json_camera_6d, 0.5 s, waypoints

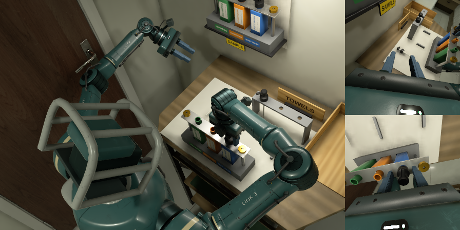R 193 78 1165, 20 57 80, 72 47 -52, 50. L 68 -240 1372, 85 50 14, -39 79 -47, 38. Base. Camera 1203, -20 -57 -80
{"right": {"position": [0.193, 0.078, 1.165], "rotation": [0.667, -0.674, 0.317, 0.718, 0.468, -0.516], "gripper": 0.050}, "left": {"position": [0.068, -0.240, 1.372], "rotation": [0.351, -0.345, -0.870, -0.389, 0.792, -0.471], "gripper": 0.038}, "base": [0.000, 0.000, 0.000]}

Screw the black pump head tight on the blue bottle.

{"right": {"position": [0.193, 0.080, 1.164], "rotation": [0.672, -0.673, 0.311, 0.713, 0.474, -0.516], "gripper": 0.025}, "left": {"position": [0.068, -0.241, 1.372], "rotation": [0.351, -0.344, -0.871, -0.389, 0.792, -0.470], "gripper": 0.038}, "base": [0.000, 0.000, 0.000]}
